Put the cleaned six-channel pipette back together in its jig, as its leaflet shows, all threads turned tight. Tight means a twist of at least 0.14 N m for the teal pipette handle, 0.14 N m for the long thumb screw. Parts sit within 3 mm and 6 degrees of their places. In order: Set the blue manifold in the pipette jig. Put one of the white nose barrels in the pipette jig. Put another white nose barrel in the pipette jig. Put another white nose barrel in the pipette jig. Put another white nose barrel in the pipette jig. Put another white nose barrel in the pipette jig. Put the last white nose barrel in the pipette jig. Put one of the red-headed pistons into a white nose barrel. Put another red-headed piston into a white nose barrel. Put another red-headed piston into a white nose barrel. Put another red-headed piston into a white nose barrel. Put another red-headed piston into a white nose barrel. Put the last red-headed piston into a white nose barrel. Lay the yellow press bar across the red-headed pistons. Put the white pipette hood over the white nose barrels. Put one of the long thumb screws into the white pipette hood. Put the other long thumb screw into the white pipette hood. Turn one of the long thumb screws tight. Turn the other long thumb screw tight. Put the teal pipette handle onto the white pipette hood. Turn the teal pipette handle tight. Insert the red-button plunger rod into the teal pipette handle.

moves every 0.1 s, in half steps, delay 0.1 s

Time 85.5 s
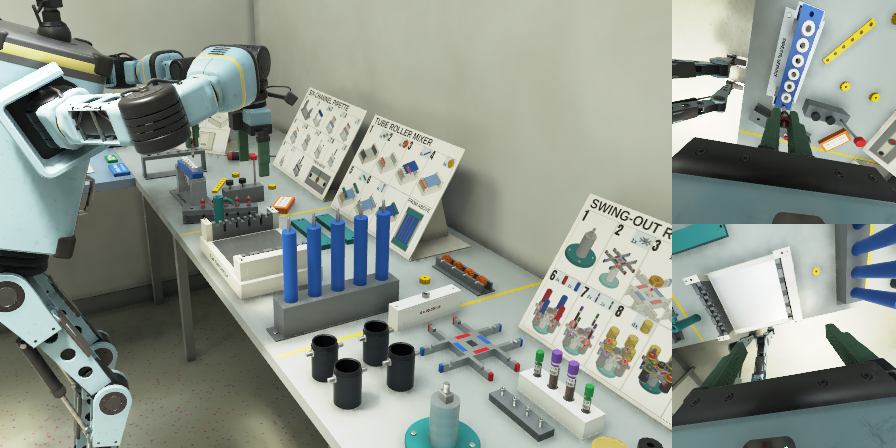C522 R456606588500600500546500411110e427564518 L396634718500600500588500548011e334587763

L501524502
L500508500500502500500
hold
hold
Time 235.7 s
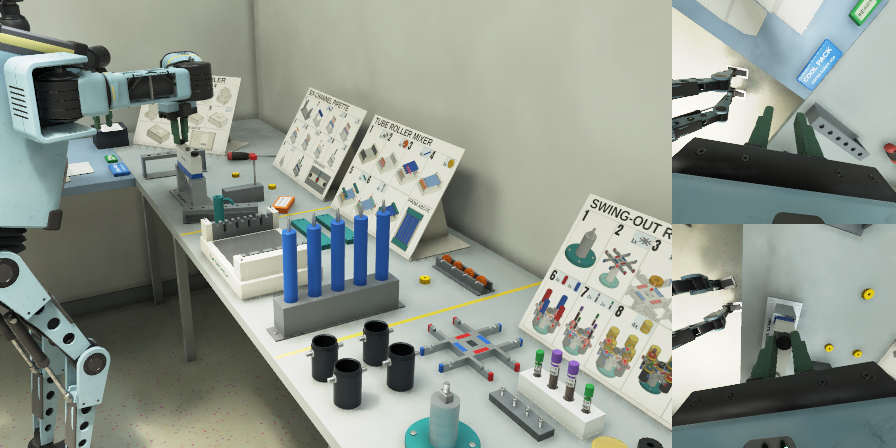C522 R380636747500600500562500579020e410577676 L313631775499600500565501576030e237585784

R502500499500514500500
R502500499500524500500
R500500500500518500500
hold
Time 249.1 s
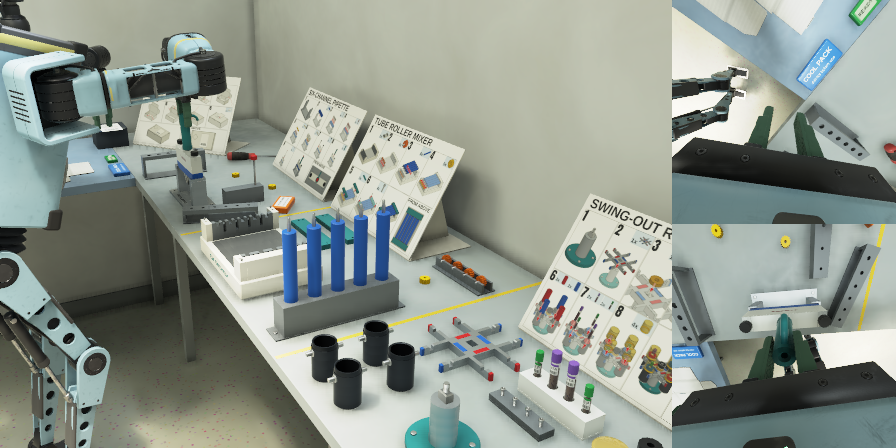C522 R389618730502600502559501420026e421569660 L313631775499600500565501576030e237585784

hold
R500500500500508500500
R500500500501546502500
R500500500502586501500
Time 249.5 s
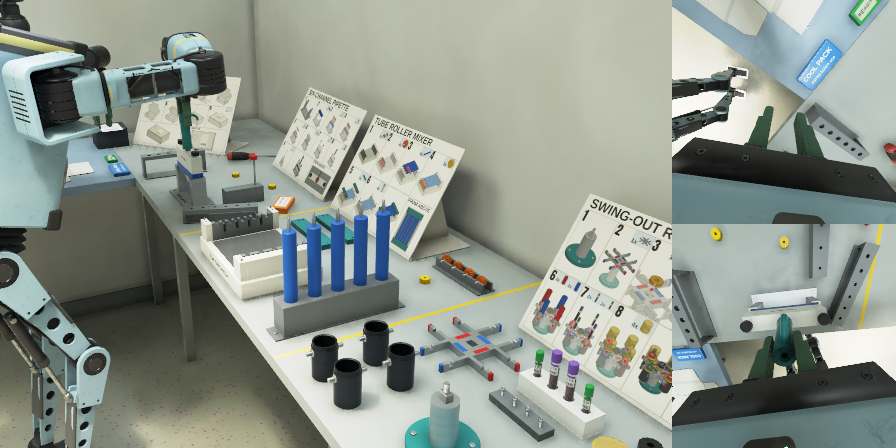C522 R389618730502600502547501412026e421569660 L313631775499600500565501576030e237585784

R500500500502604501500
R500500500502608501500
R500500500501608504500
R500500500503608503500e500494500
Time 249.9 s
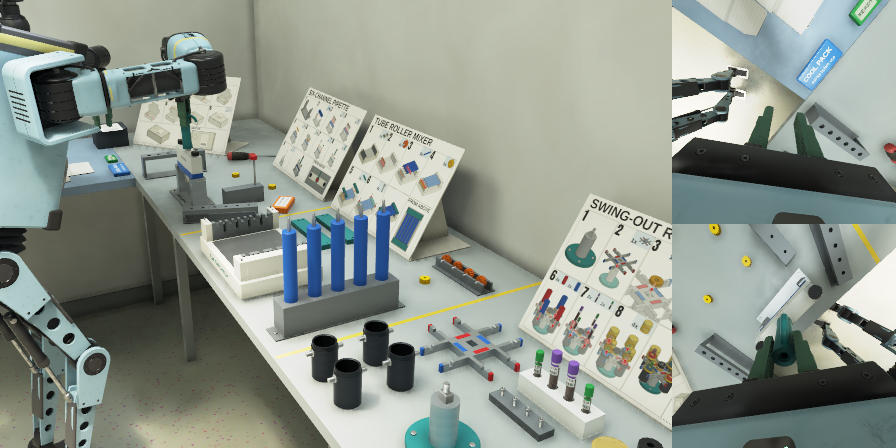C522 R389618730502600502469502405026e421569660 L313631775499600500565501576030e237585784

R498502501503610503500
R498502501503610503500
R498502501502608501500
R501502502502608501500
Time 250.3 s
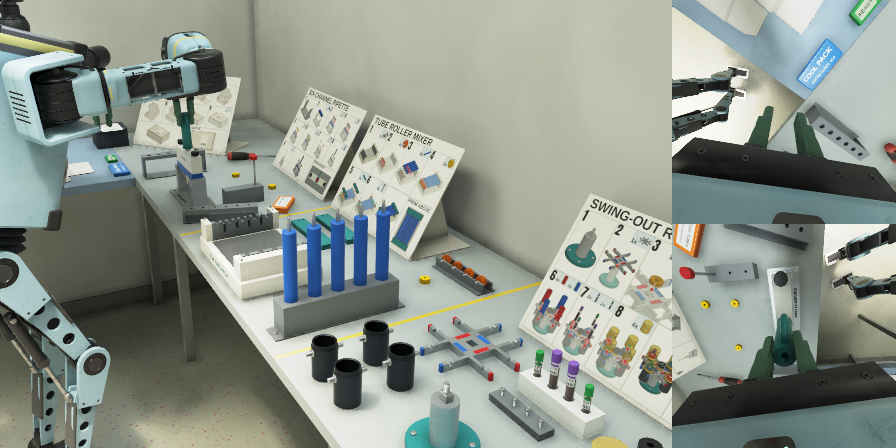C522 R389618730502600502409503458026e421568660 L313631775499600500565501576030e237585784

R501500502503608503500e499492498
R501500502505608503500
R501500502504610501500
R500502500502608501500
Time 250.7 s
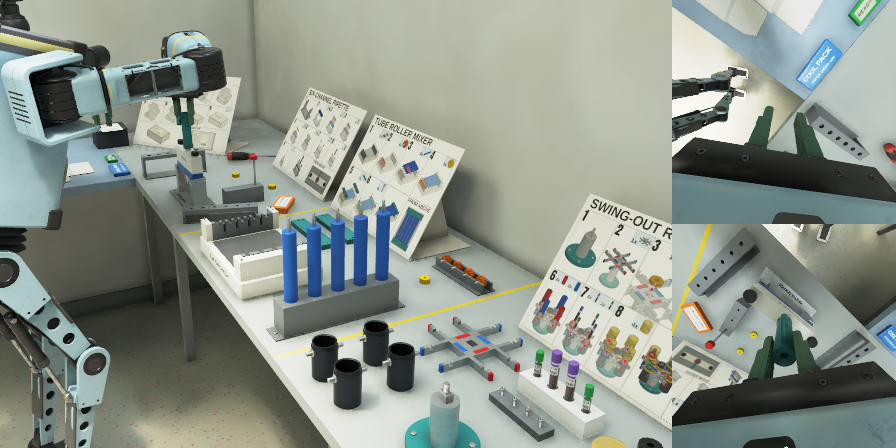C522 R389618730502600503408501538026e421566660 L313631775499600500565501576030e237585784

R500502500501608504500
R500502500501610504500e500492500
R500502500502608501500
R498502501502608501500
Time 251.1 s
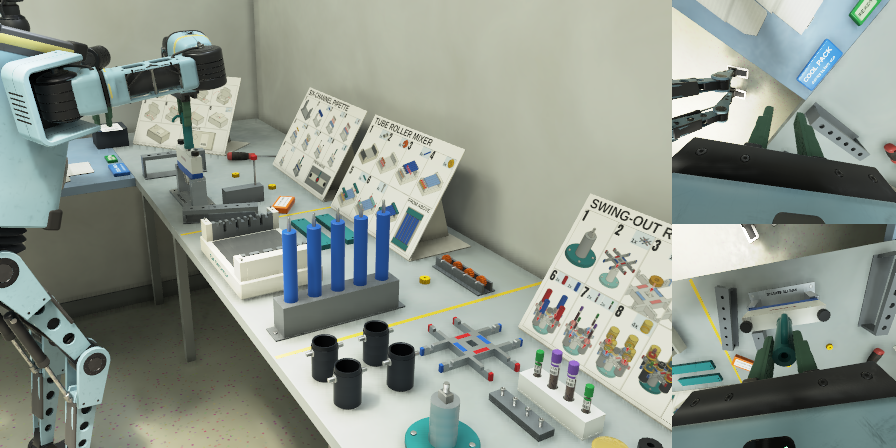C522 R389618730502600502465499594026e421565660 L313632775499600500565501576030e237585784

R498502501503608503500
R501504502501608504500
R500504500501608504500
R498504501502602501500
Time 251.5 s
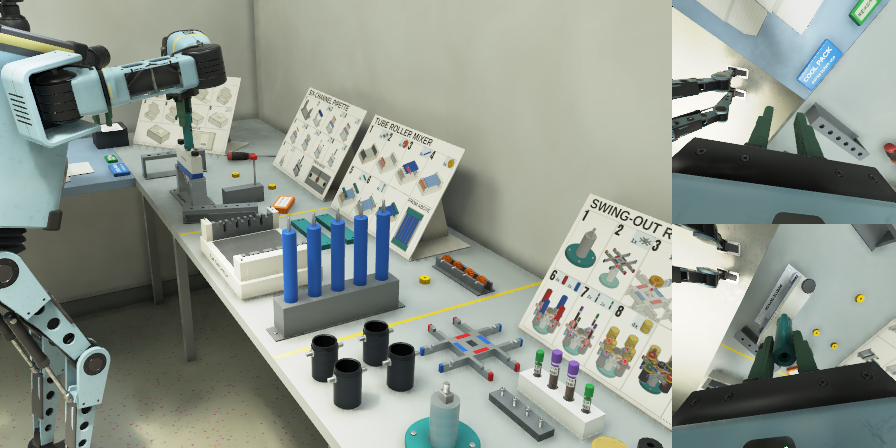C522 R389618730502600502544497590026e421565660 L313631775499600500565501576030e237585784

R500504500502564501500
R500504500501522502500
hold
hold
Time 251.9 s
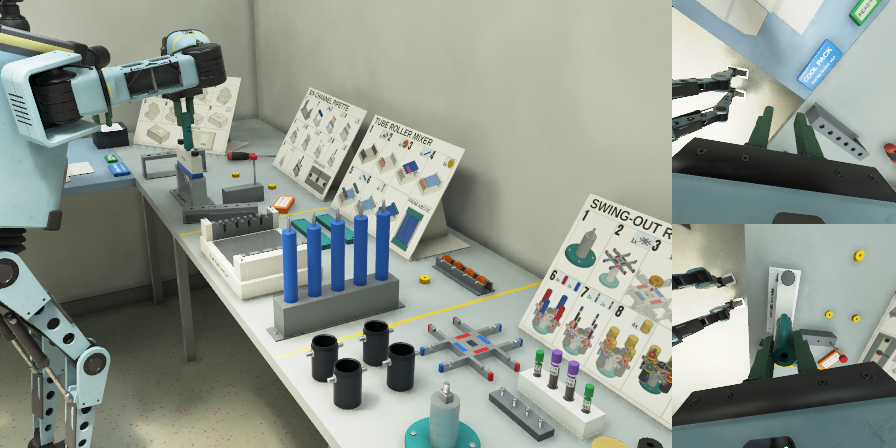C522 R389618730502600502568497574026e421564660 L313632775499600500565501576030e237585784

R500500500
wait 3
R500500500500500500540
R500500500500500500540
R500500500500500500540
R500500500500500500529
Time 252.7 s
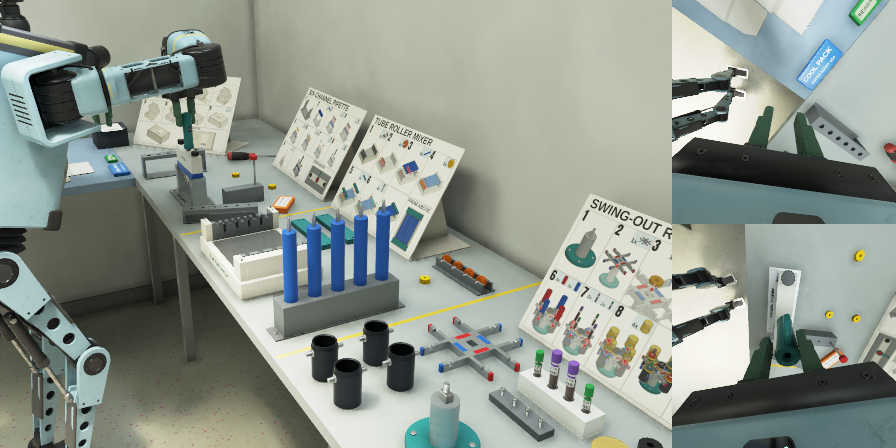C522 R389618730502600502568497574048e421564660 L313631775499600500565501576030e237585784

hold
hold
R500502500500482500526
R500502500499438498500
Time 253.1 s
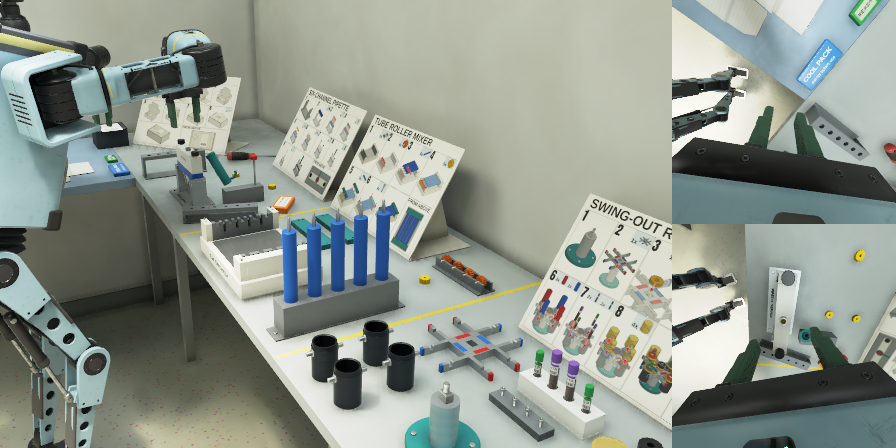C522 R389618730502600502566497575077e421565660 L313631775499600500565501576030e237585784

R500502500497400497500
R500502500497386497500
R498502501498384499500
R500500500498384499500
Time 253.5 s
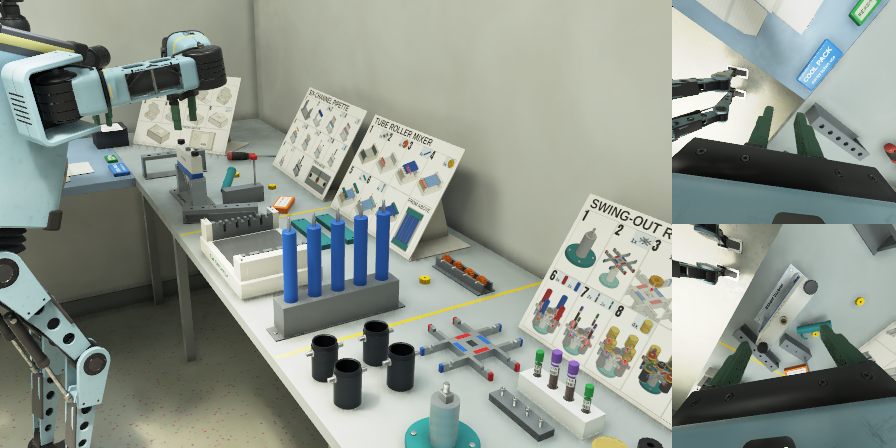C522 R389618730502600502499498600096e421566660 L313631775499600500565501576030e237585784

R501500502498384499500
R500500500499384498500e500498500
R500500500499382498500
R500500500499382496500
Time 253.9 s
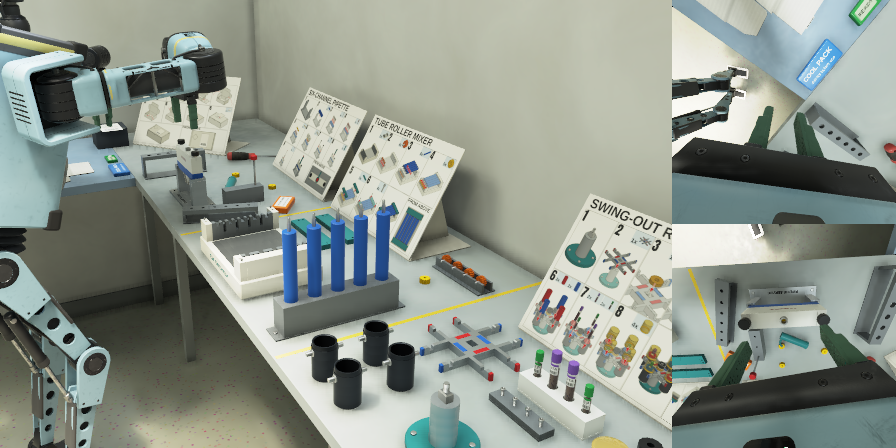C522 R389618730502600502423500563096e421567660 L313631775499600500565501576030e237585784

R500502500497384497500
R500500500498384499500
R500500500498384499500
R500500500498384499500
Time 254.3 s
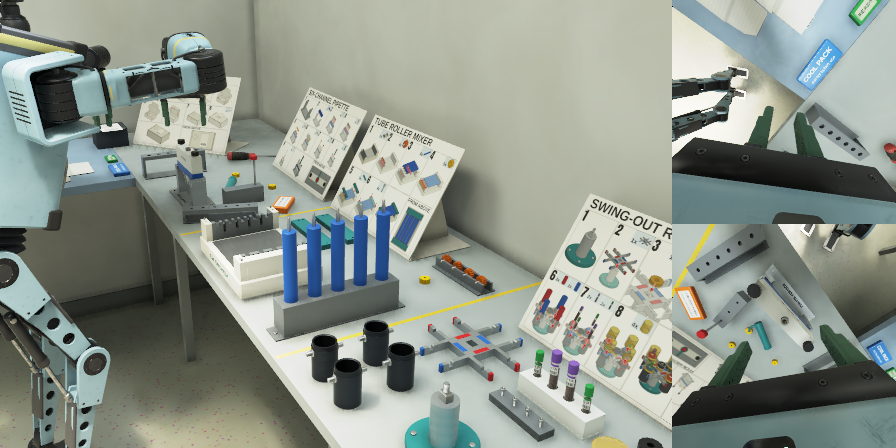C522 R389618730502600502402502480096e421569660 L313631775499600500565501576030e237585784

R500500500498384499500e500498500
R500500500499384498500
R500500500499384496500
R500500500497384497500
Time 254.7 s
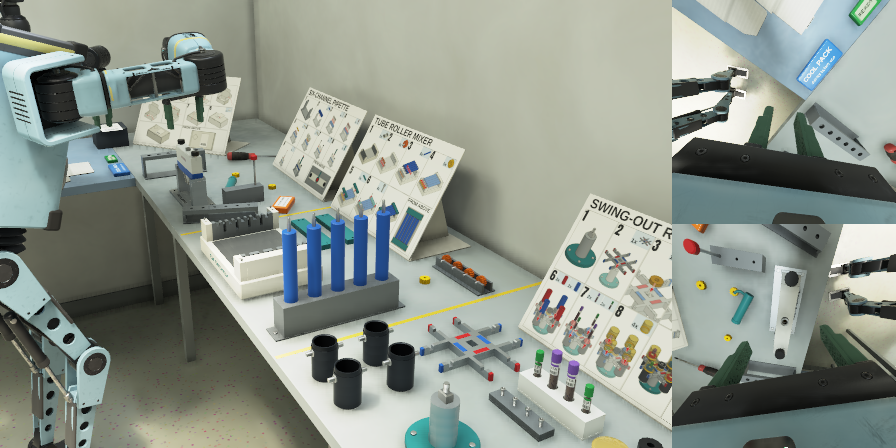C522 R389618730502600502453503412096e421569660 L313631775499600500565501576030e237585784

R500500500498384499500
R500500500498384499500
R500500500498384499500
R500500500498382499500e500498500
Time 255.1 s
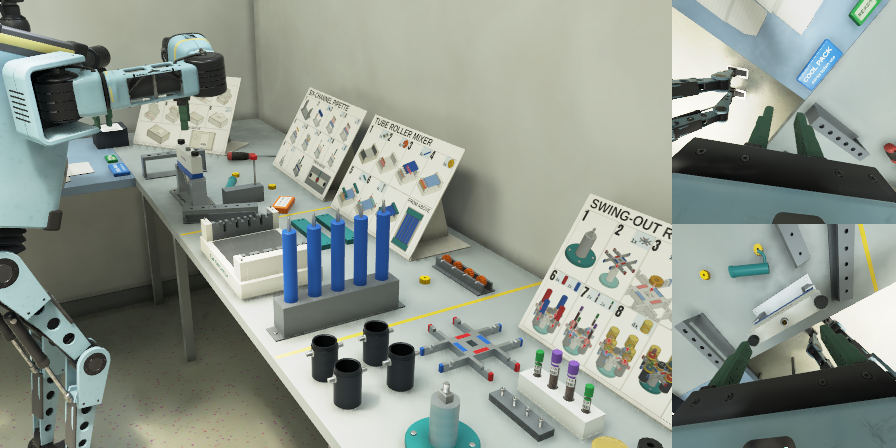C522 R389618730502600502538501407096e421570660 L313631775499600500565501576030e237585784

R500502500499384498500
R500500500499384496500
R500500500497384497500
R500500500498384499500
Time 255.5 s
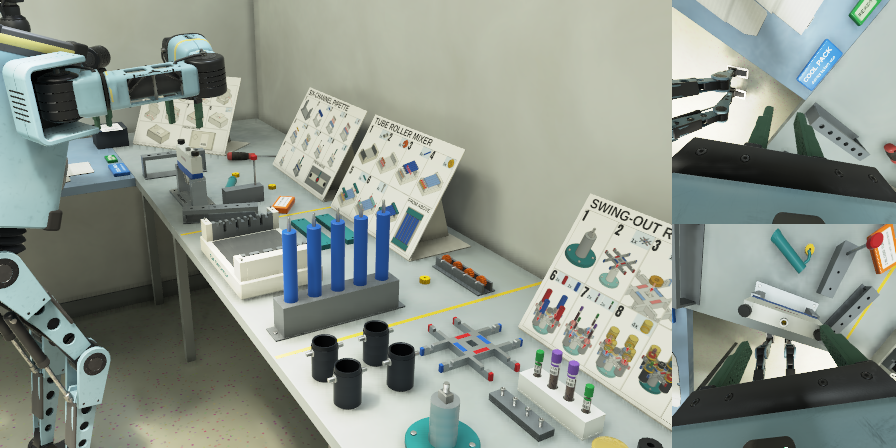C522 R389618730502600502595499470096e421570660 L313631775499600500565501576030e237585784

R500500500498402499460
R500500500499446498460
R498500501500484500460
R500500500500498500460
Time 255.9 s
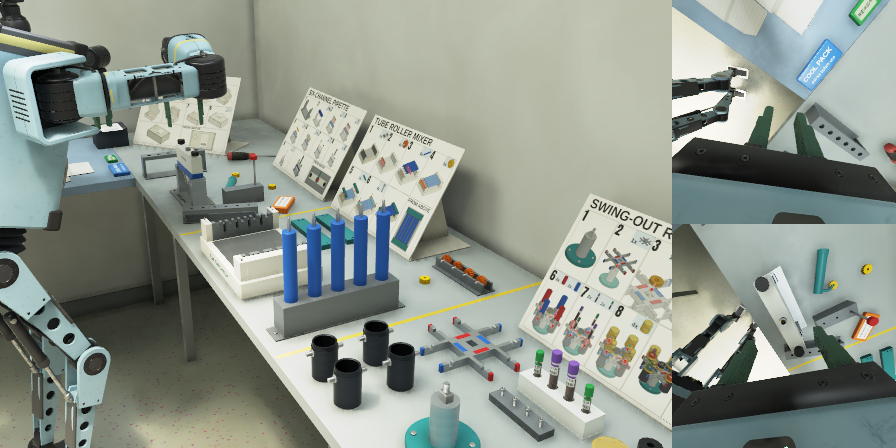C522 R389618730502600502596498527065e421571660 L313631775499600500565501576030e237585784

R500500500500500500460
R500500500500502500460
R500500500500502500471
hold
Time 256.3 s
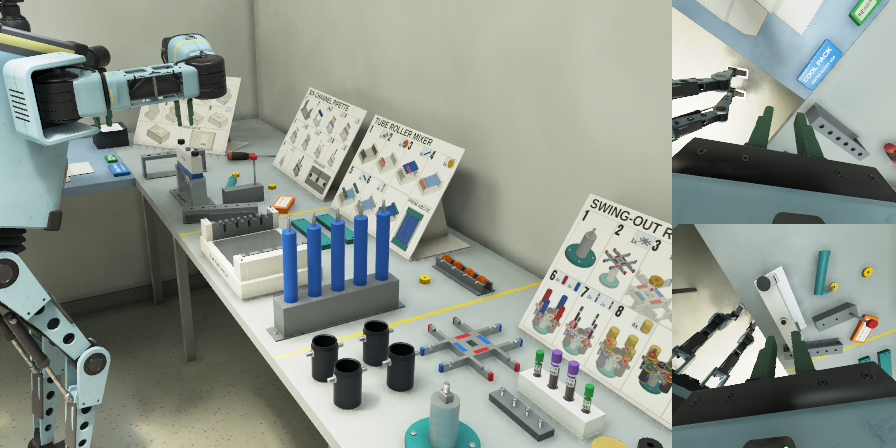C522 R389618730502600502596498526007e421571660 L313631775499600500565501576030e237585784

hold
hold
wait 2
R501484502502504499500
R503474503502512501540
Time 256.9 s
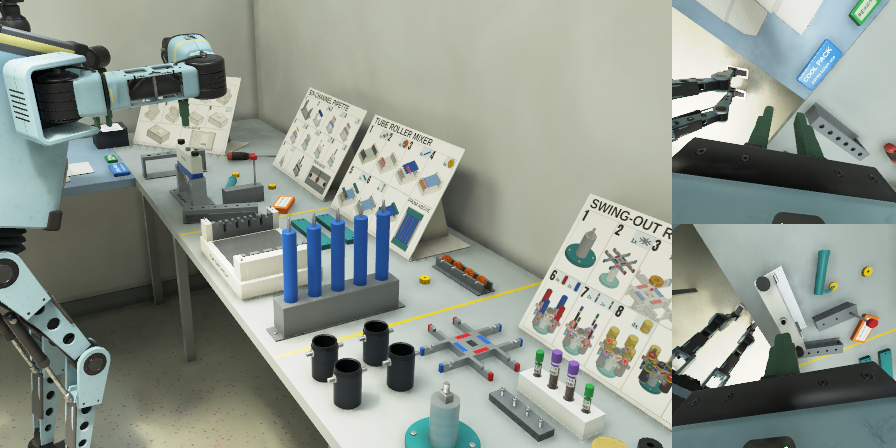C522 R389617731502600503597497525000e421570660 L313632775499600500565501576030e237585784

R509486508507528502540e502488493
R512510513509546504540
R516524518515562508531
R519532522518572511500
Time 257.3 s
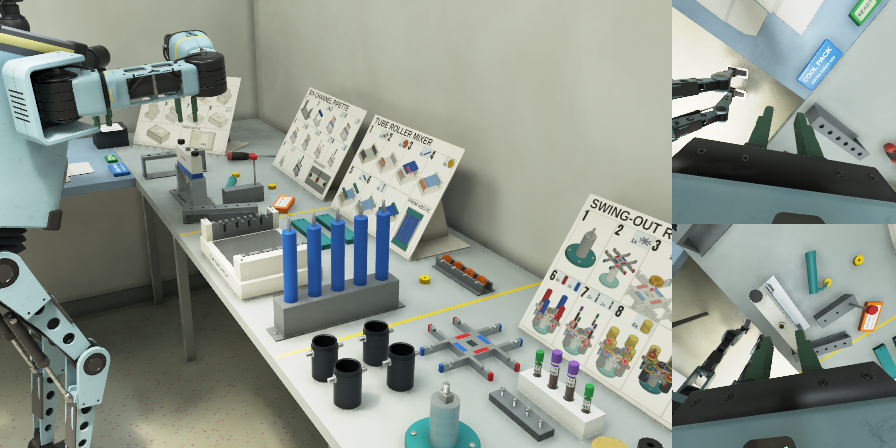C522 R391618733500600510600500492046e422571658 L313632775499600500565501576030e237585784

R521532523518576513500
R519532524517576516500
R521534523516576518500
R521534523516576520500
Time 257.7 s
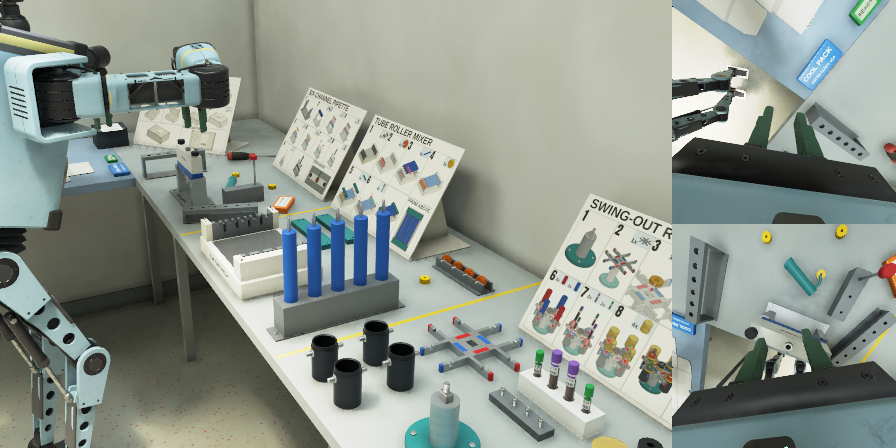C522 R396625739498597523579516440048e424577654 L313631775499600500565501576030e237585784

R521534523515576523500
R519532524516576527500
R519532524517574528500
R519532524515572531500
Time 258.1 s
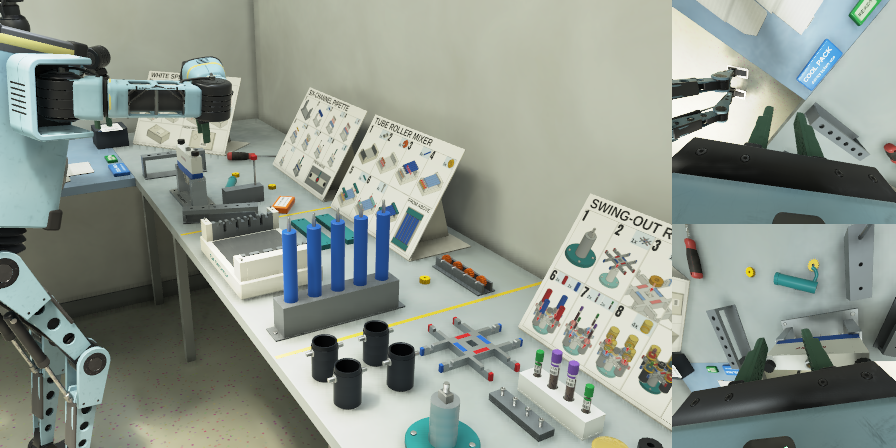C522 R400632744496593536529536411048e425585651 L313631775499600500565501576030e237585784

R519534524514572533500
R519534524515572535500e500532485
R521532521513570538500
R521532521514568540500
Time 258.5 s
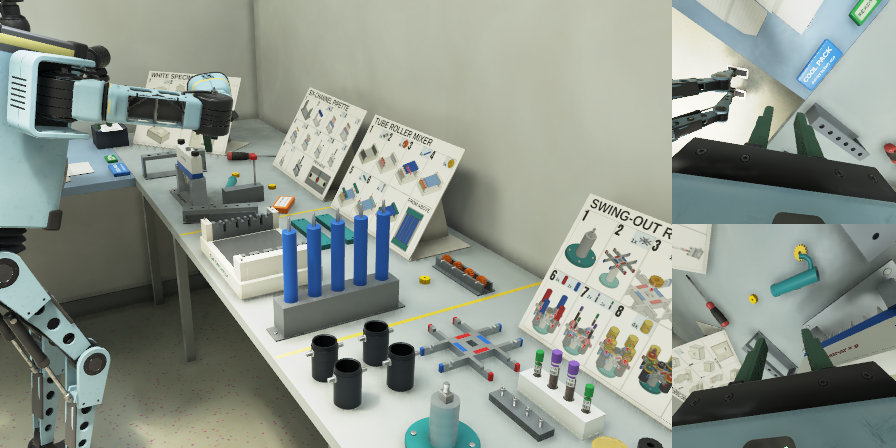C522 R404639749494587548470544416048e425593648 L313631775499600500565501576030e237585784

R519532524513568544500
R519532524513566546500
R519532522512564547500
R521532521512562549500
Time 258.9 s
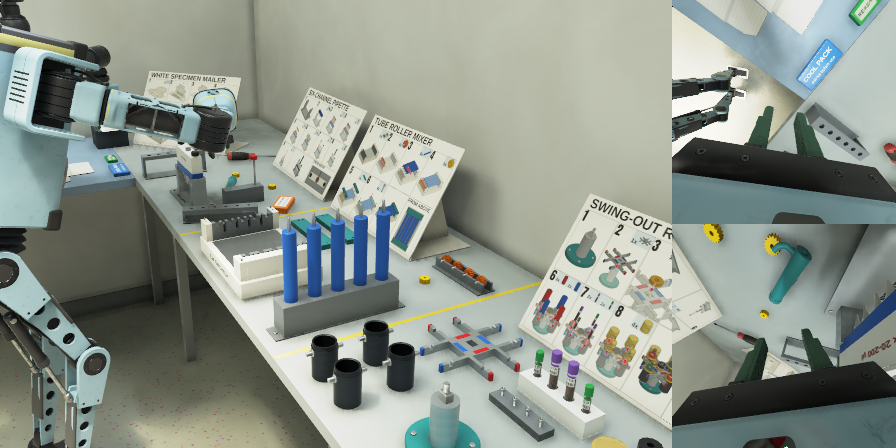C522 R409646754492580559421531448048e423602645 L313631775499600500565501576030e237585784

R519532524511560551500
R519532522511558551500
R516536518509550545500
R512542513507538538500
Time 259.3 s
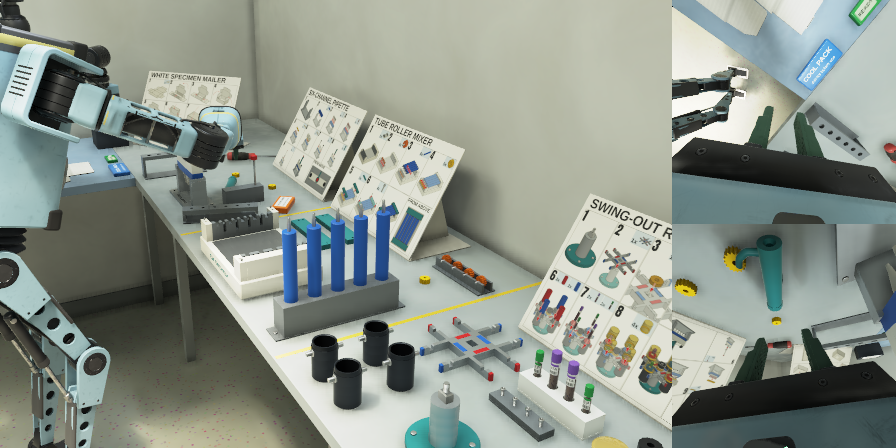C522 R413653759491572569401499488048e419612644 L313631775499600500565501576030e237585784

R507542508505522524500
R503536503503508510500
R500520500
hold
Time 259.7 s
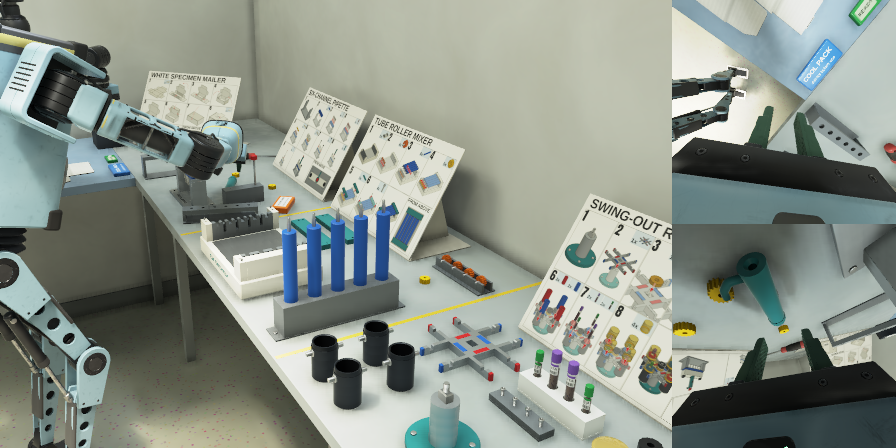C522 R414661760489569572401487498048e417616644 L313631775499600500565501576030e237585784

R500500500
hold
R500502500
R499514504500502500500
R500528506
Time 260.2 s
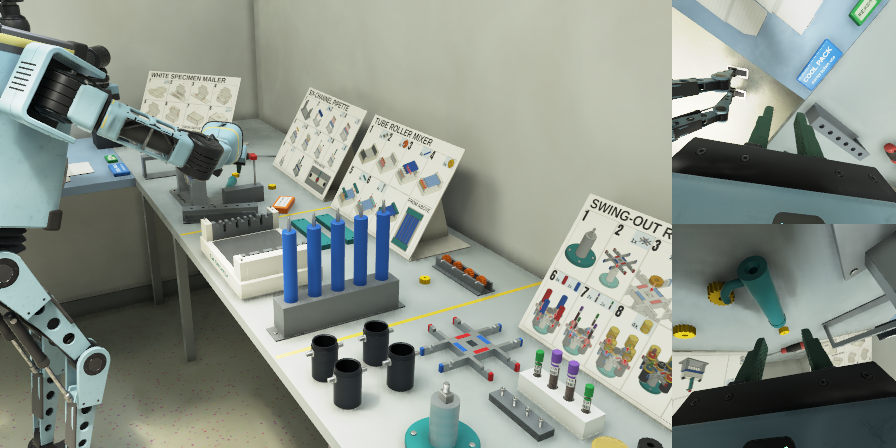C522 R414662760490569572401487498048e416617644 L313631775499600500565501576030e237585784

R499534504
R501534502
R500532500
R499528498
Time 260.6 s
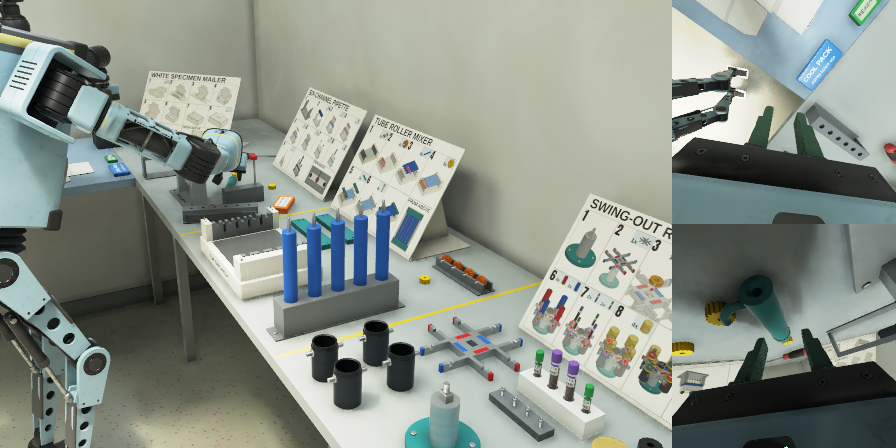C522 R414669761490569572401487499048e414620646 L313631775499600500565501576030e237585784

R500516500
R500506500
hold
hold
hold
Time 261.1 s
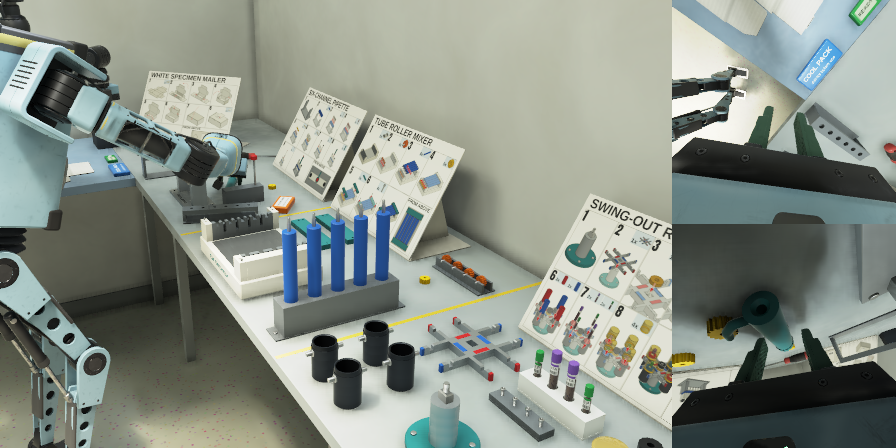C522 R414671761490569572401487499048e413621646 L313631775499600500565501576030e237585784

R500504500
R500508500
R498510499
R499508498
R500508500
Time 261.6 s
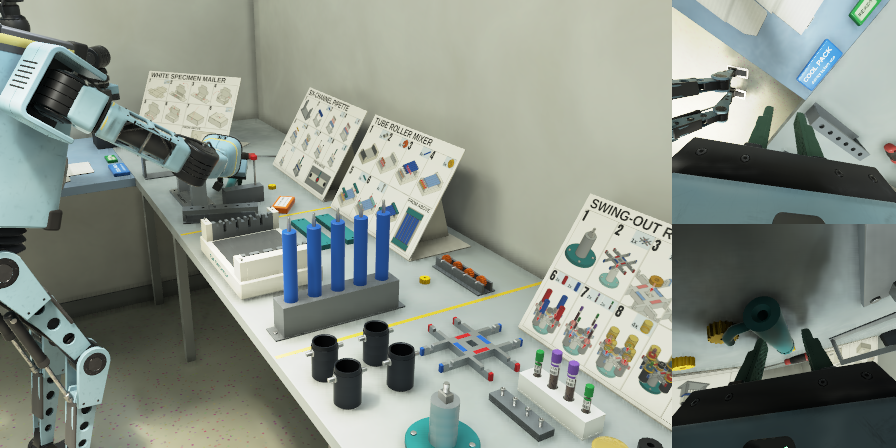C522 R414673761490569572401487499048e413621646 L313631775499600500565501576030e237585784

R500510500
R500500500
hold
hold
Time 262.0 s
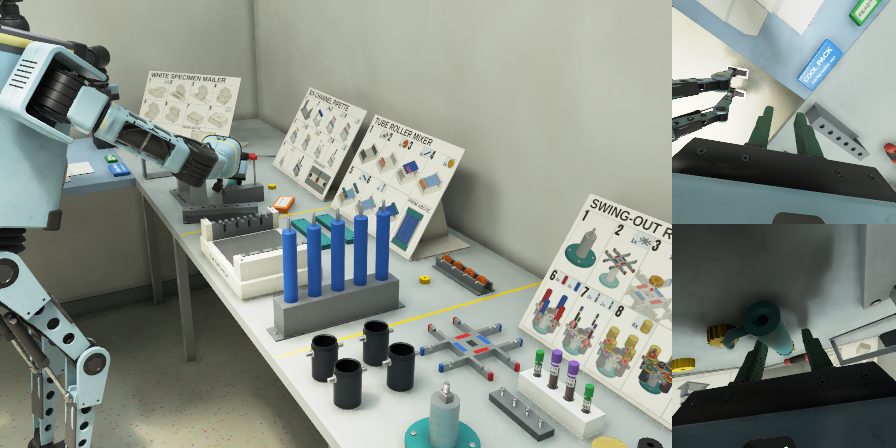C522 R414673761490569572401488499048e413621646 L313632775499600500565501576030e237585784

hold
hold
hold
R501500502500500500460
R501500502500500500460
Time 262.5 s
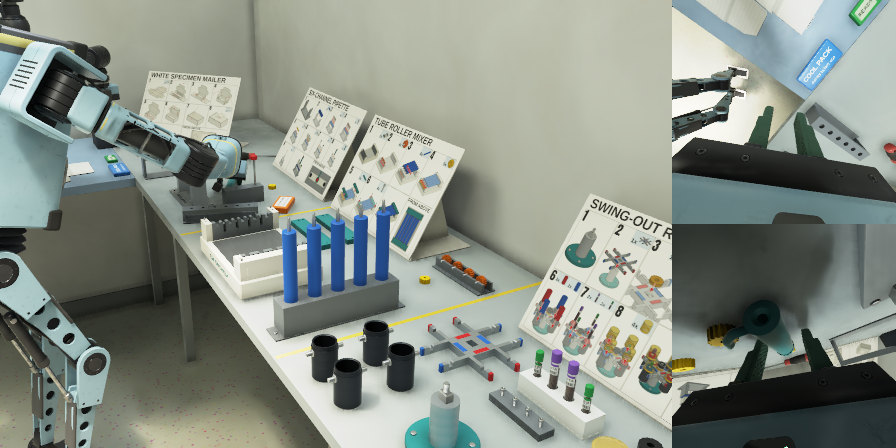C522 R414673761490569572401487499043e413621646 L313631775499600500565501576030e237585784

R501500502500500500460
R500500500500500500471
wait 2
R500496500
R500484500
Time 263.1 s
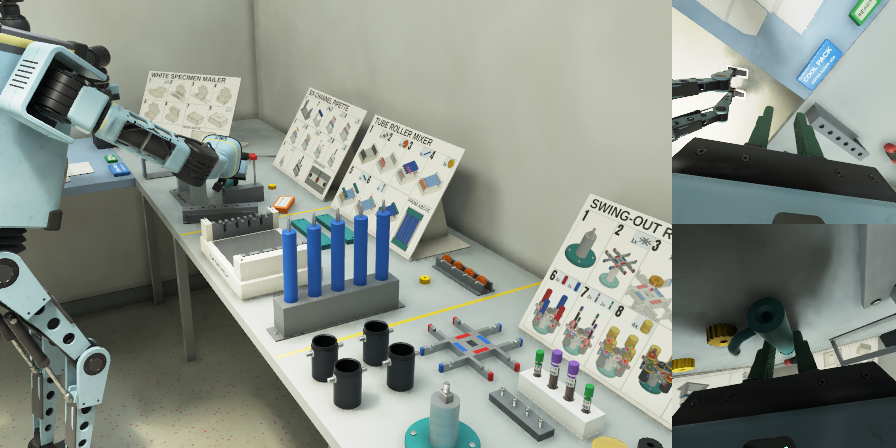C522 R414673761490569572401487499026e413621646 L313631775499600500565501576030e237585784

R500472500
R500470500
R500478500
R500488500
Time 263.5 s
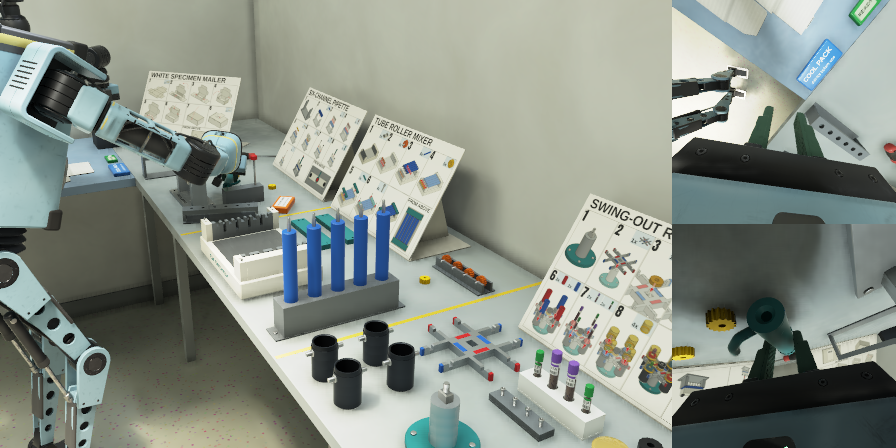C522 R414667761490569572401488499026e414619645 L313631775499600500565501576030e237585784

hold
hold
R500476500
R502450499
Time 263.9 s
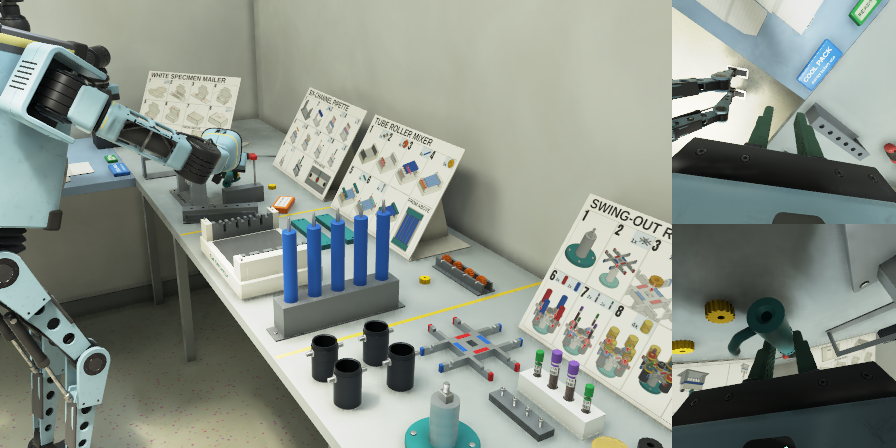C522 R414665761490569572401488499026e415619645 L313632775499600500565501576030e237585784

R502428491497502503500
R501424475488502510500
R505444446476506517500
R507478419466510525500
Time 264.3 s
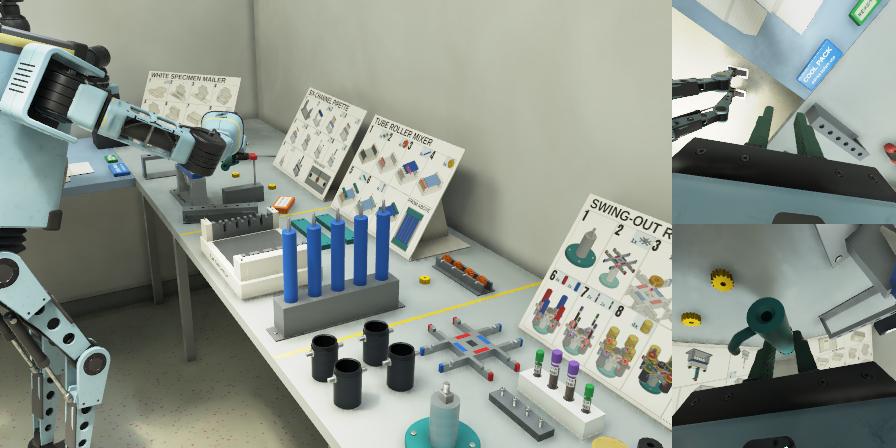C522 R414650754488575565402481503026e420611642 L313631775499600500565501576030e237585784

R510502399457514529500
R511510388453514531500
R508512385449516532500
R508512385448518530500
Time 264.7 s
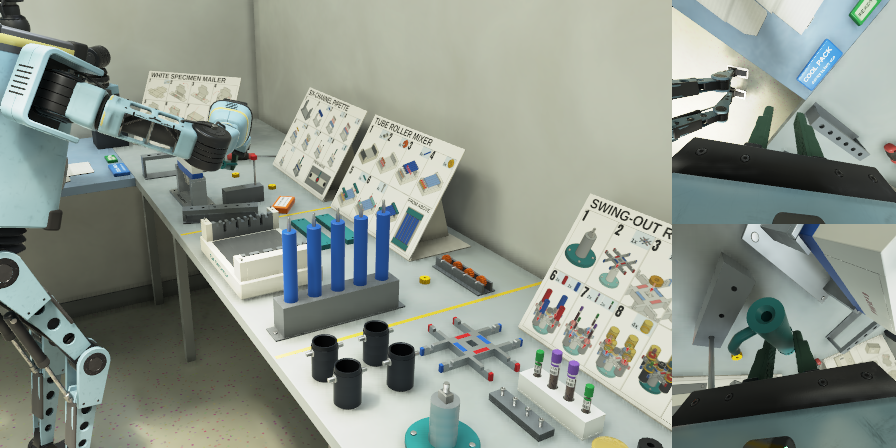C522 R417652731475589539409465523026e424607633 L313631775499600500565501576030e237585784

R510512385447518526500
R511512382445518525500
R512510384444518523500
R510508385444518521500
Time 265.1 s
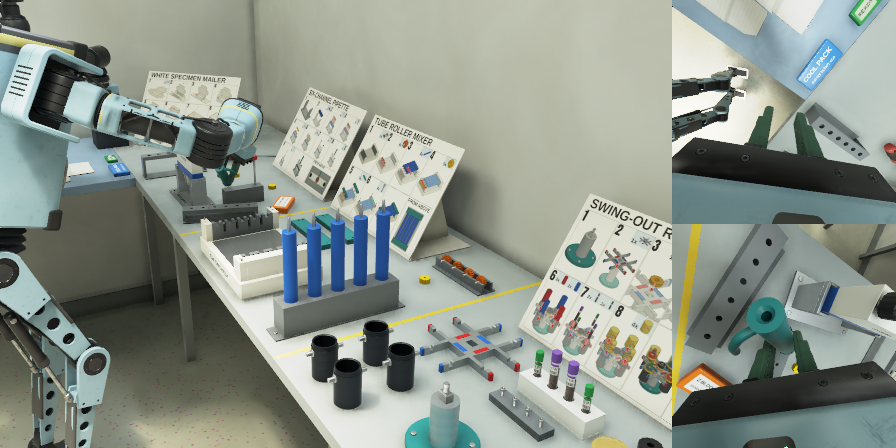C522 R419654706462592507421464549026e427603626 L313631775499600500565501576030e237585784

R509506383442518517500
R511506382442518515500
R512506384441516513500e507480481
R511510388443514511500e510470485
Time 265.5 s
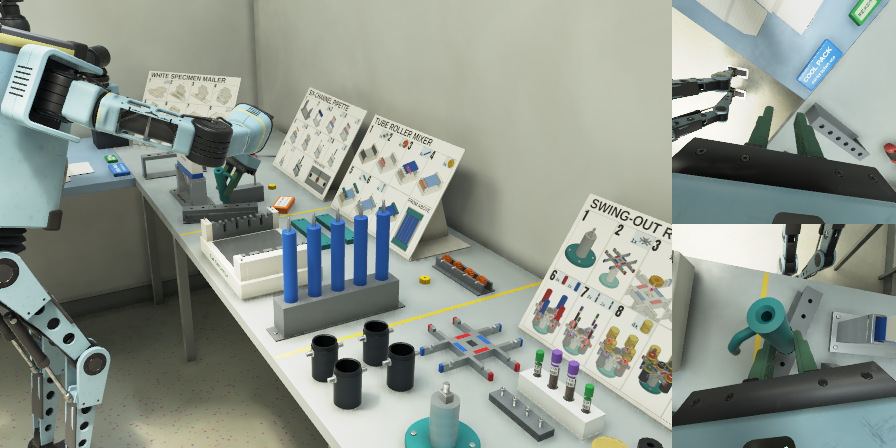C522 R421655681451583475432482571026e428600621 L313631775499600500565501576030e237585784

R510524407452512508500e508476493
R507542431464510504500e503490503
R505548461480504502500e499504511
R504542484492500500500
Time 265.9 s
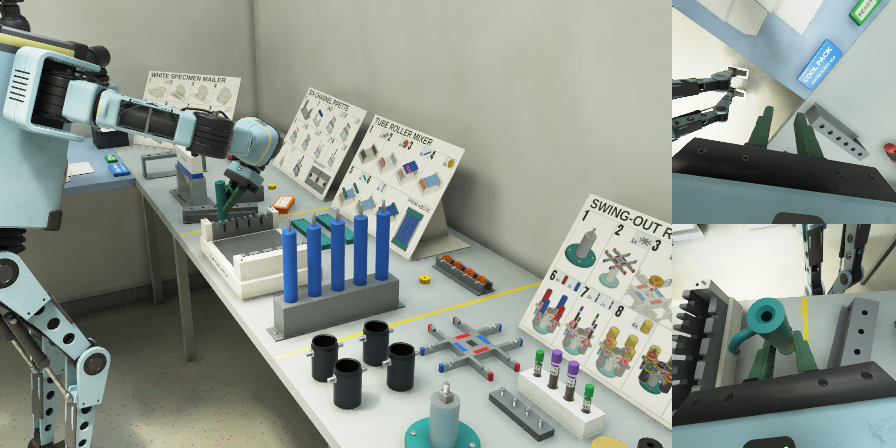C522 R423663666445572457438500578026e429598621 L313631775499600500565501576030e237585784

R501526496
hold
hold
hold
R500502500
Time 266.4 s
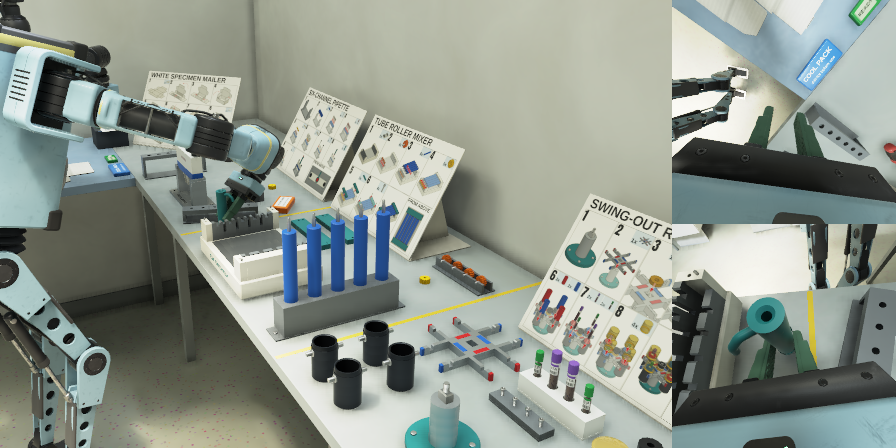C522 R423666665446571456438500578026e428599622 L313631775499600500565501576030e237585784

R499508498500502500500
R498510499
R499510498
R500510500
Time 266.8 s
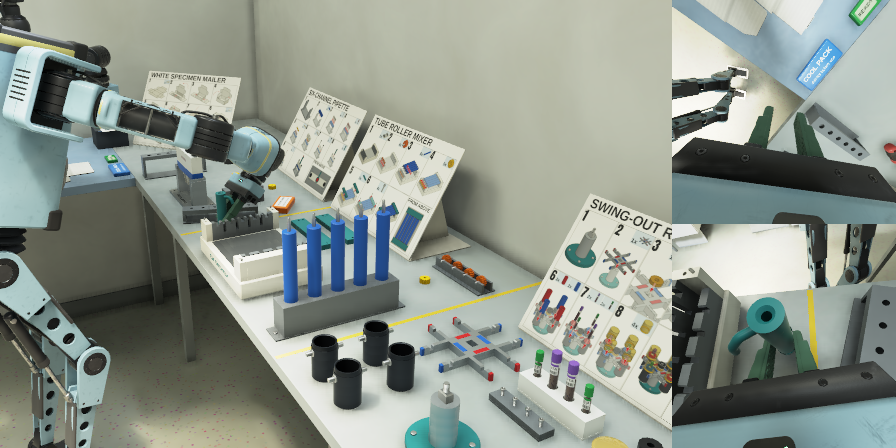C522 R423668665445571457438500579026e428600622 L313631775499600500565501576030e237585784

R500510500
R501510502
R500510500
R500510500
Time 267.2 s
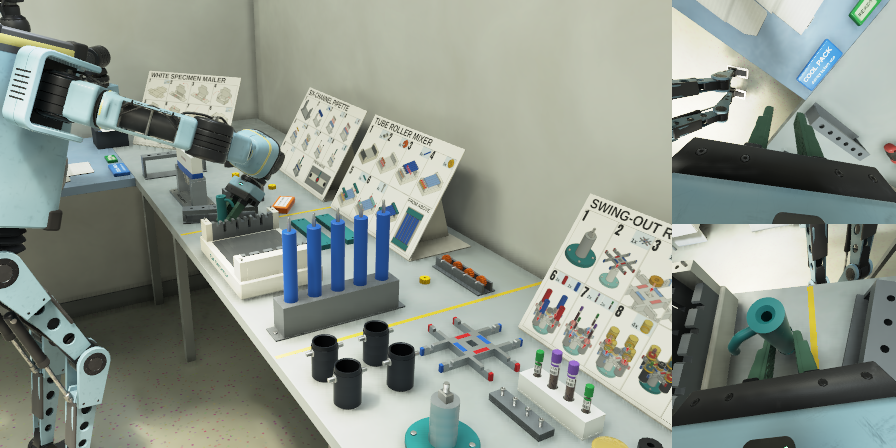C522 R423670665445571457438500579026e428601623 L313631775499600500565501576030e237585784

R500500500
hold
hold
hold
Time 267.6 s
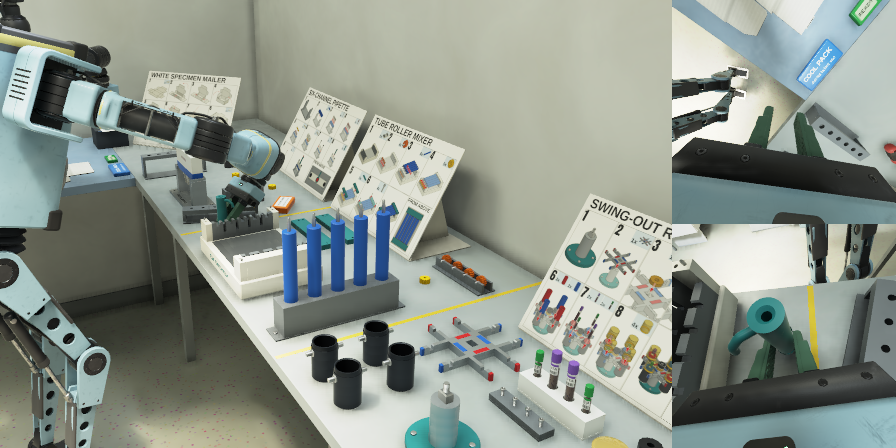C522 R423670665445571457438500579026e428601623 L313631775499600500565501576030e237585784

hold
hold
R500500500500500500520
hold
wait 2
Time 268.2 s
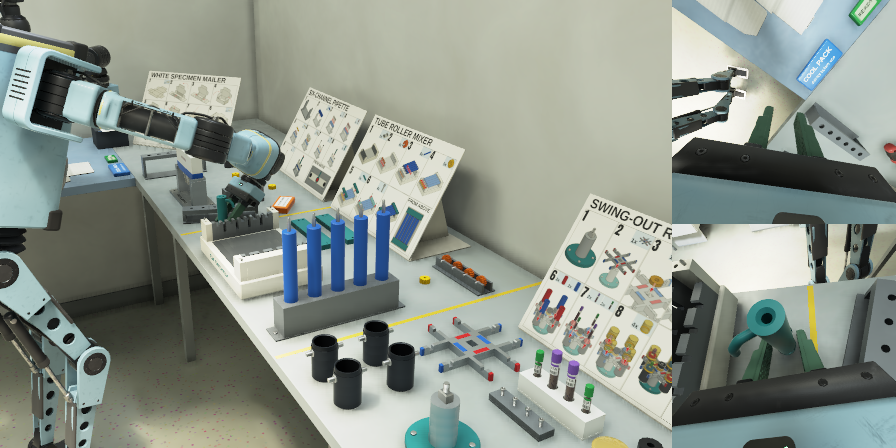C522 R423670665445571457438500579046e428601623 L313631775499600500565501576030e237585784

R500498500
R510486507
R522470519
R536452531
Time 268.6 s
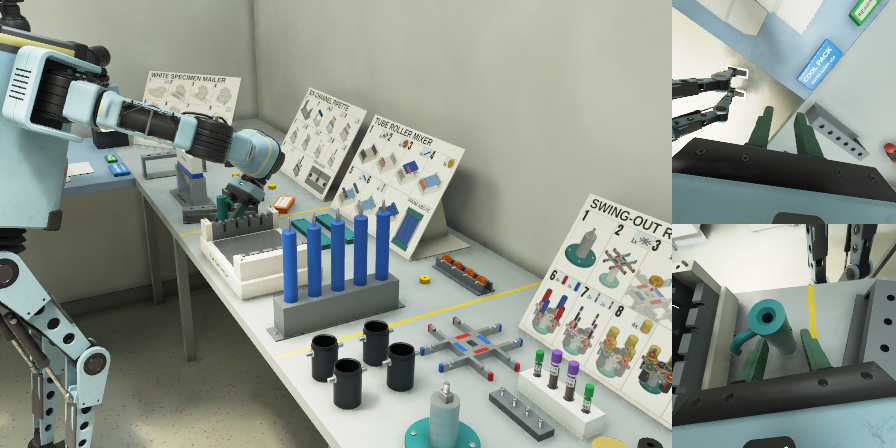C522 R424668666445571457438500579046e428600624 L313631775499600500565501576030e237585784

R544440535e507456544
R535440527504498499500e511444530
R518446513508494500512e510452505
R500462500520480503500e508468477
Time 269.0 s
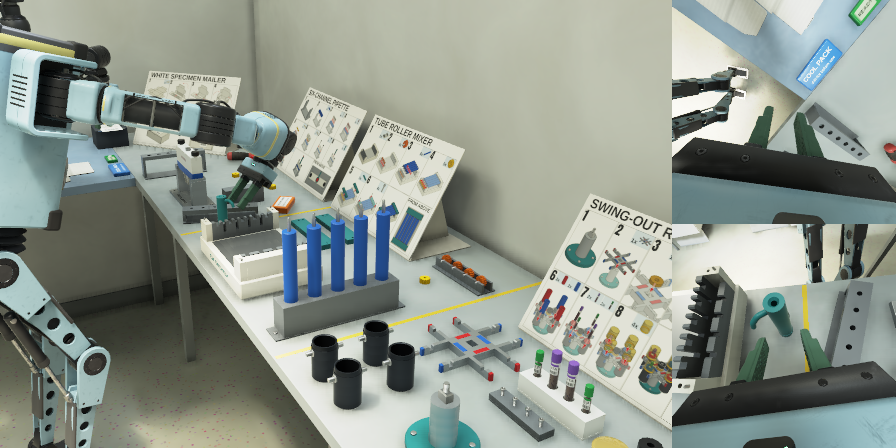C522 R432656672446572457437499578046e430590630 L313632775499600500565501576030e237585784

R494474493534464503500
R489484491545450504500
R487486491551442504500
R487486491551436504500
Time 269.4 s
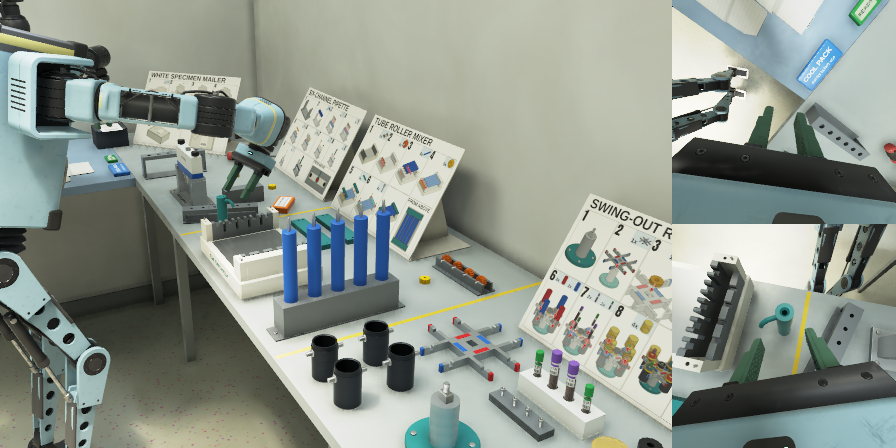C522 R430650671456582464418479553058e431586618 L313632775499600500565501576030e237585784

R488484489548432501500
R486484489545430497500
R487482491543430496500
R489482491538428493500
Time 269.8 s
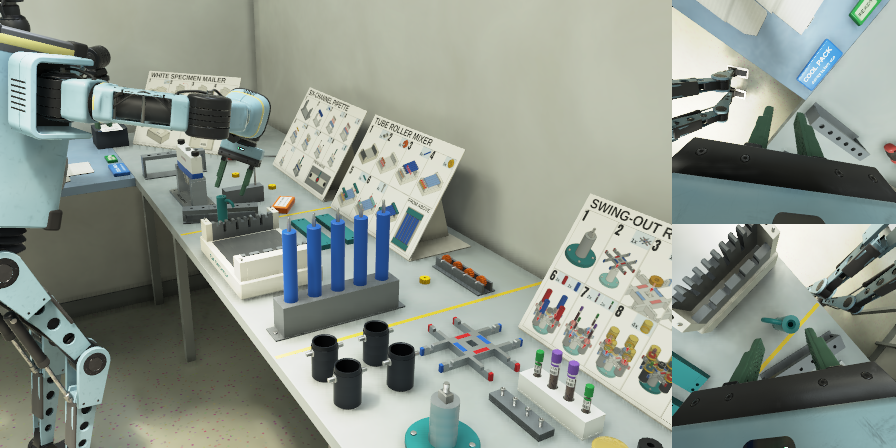C522 R427647669473593477405471495058e430583605 L313631775499600500565501576030e237585784

R489484491535426490500
R489482491532426487500
R489482491527428486500e488482451
R490488493521436486500
